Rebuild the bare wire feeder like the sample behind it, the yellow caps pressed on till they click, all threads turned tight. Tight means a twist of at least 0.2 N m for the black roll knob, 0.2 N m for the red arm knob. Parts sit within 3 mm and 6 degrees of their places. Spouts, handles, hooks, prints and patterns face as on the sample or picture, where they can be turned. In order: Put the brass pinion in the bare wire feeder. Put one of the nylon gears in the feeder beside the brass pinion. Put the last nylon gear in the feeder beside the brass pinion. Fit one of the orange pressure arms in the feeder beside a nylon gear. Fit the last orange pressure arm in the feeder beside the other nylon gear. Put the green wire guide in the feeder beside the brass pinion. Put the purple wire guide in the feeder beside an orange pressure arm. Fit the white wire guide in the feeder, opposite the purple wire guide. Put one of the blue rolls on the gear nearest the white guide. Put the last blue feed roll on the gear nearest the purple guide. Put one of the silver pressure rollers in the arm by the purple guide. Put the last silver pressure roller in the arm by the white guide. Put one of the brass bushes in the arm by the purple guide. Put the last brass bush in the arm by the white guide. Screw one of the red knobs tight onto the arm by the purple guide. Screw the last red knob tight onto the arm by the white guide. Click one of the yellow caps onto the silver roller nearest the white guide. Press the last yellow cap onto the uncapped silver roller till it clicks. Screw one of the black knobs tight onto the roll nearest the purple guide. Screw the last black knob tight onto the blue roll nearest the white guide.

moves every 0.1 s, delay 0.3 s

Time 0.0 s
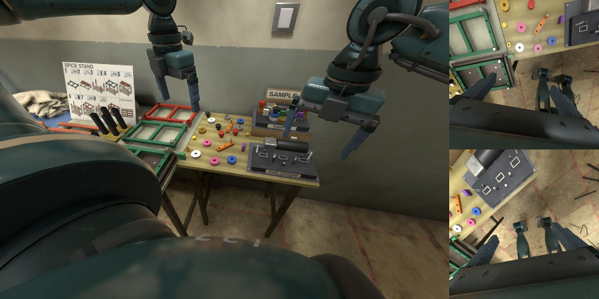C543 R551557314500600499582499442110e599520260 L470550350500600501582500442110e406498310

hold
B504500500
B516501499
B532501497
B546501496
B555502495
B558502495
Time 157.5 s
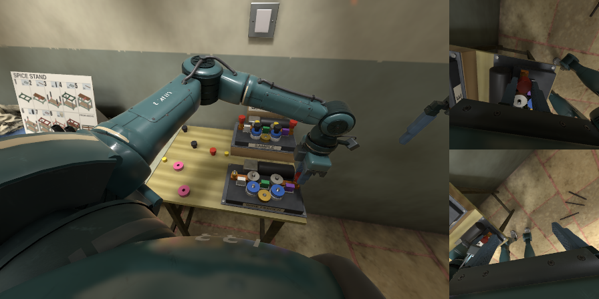C543 R616557308500600499582499442110e619520236 L561598321501600501469501405028e488530339

L499500500500558500500e501502500
L499500500500558500500
L499500500500558500500
L499500500500558500500e501502500
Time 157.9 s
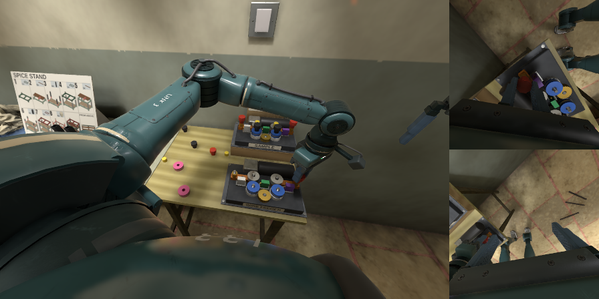C543 R616557308500600499582499442110e619520236 L561597321501600500409501459028e488532339

L499500500500558500500
L499500500500558500500
L499500500500557500500e500500500
L499500500500557500500
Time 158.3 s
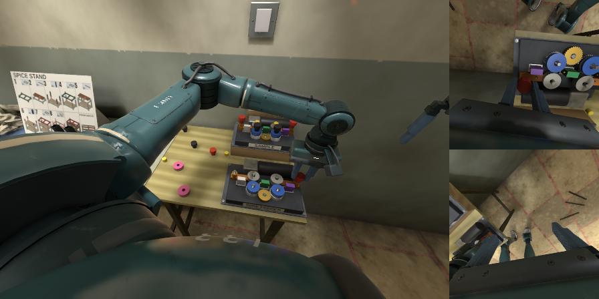C543 R616557308500600499582499442110e619520236 L561597321501600500409501540028e488533339

L499500500500553500500
L499500500500534500500
L499500500500514500500
hold
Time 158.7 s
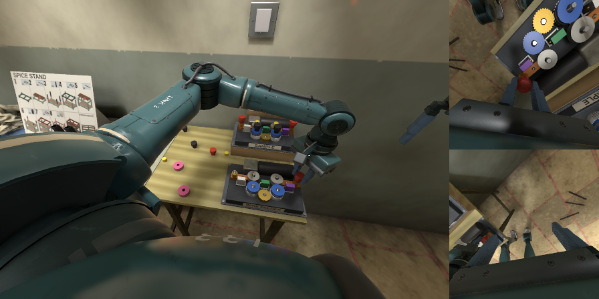C543 R616557308500600499582499442110e619520236 L561597321501600500469500595028e488534339

hold
L499500500500477500510e499495500
L499500500500454500508
L500500500500443500500
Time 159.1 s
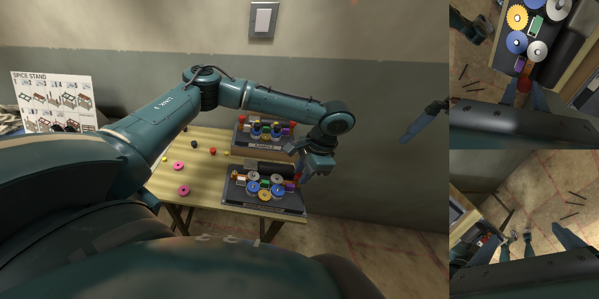C543 R616557308500600499582499442110e619520236 L561597321501600500499500600028e488535339

L500500500500443500500
L500500500501445500500e502496499
L500500500500444500500
L500500500500444500500
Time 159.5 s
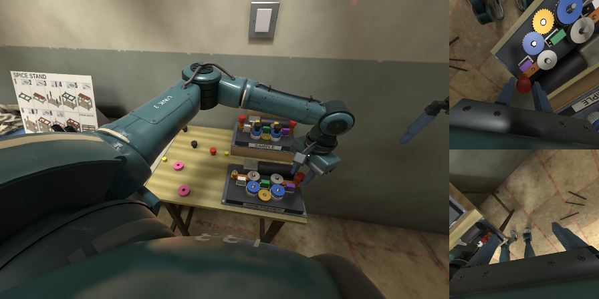C543 R616557308500600499582499442110e619520236 L561597321501600500449501586036e488534339

L500500500500444500500e502496499
L500500500500444500500
L501499500500444500500
L500500500500444500500e502497499
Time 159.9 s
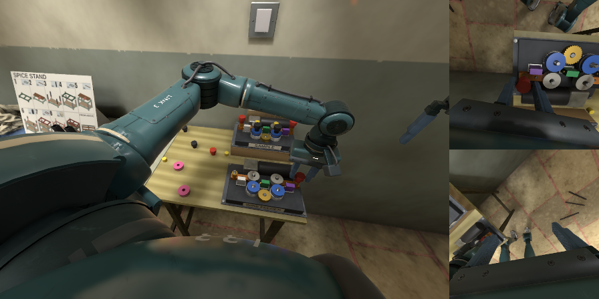C543 R616557308500600499582499442110e619520236 L561598321501600500403501523036e488533339

L500500500500444500500
L500500500500444500500
L500500500500444500500e501495499
L500500500500445500500
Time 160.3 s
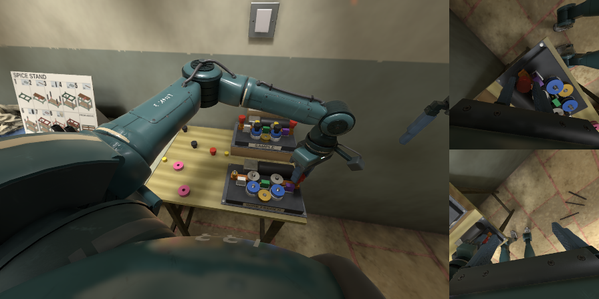C543 R616557308500600499582499442110e619520236 L561598321501600501416501446036e488532339

L500500500500444500500
L500500500500444500500
L500500500500444500500e501496499
L500500500500445500500
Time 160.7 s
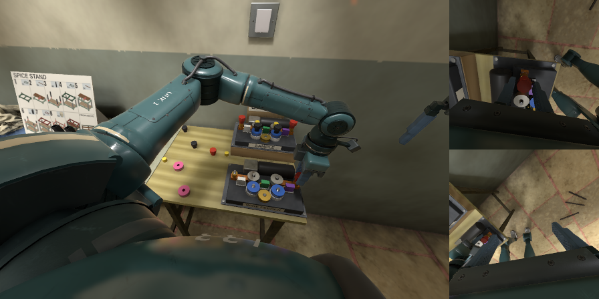C543 R616557308500600499582499442110e619520236 L561598321501600501482501402036e489530339

L500500500500444500500e500494499
L500500500500444500500
L500500500500444500500
L500500500500444500500e500494499
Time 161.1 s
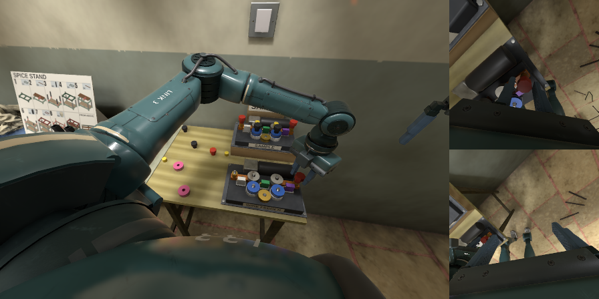C543 R616557308500600499582499442110e619520236 L561598321500600500558500419036e489529338

L500500500501444500500
L500499500501444500500
L500500500500444499500e500494499
L500500500500444499500
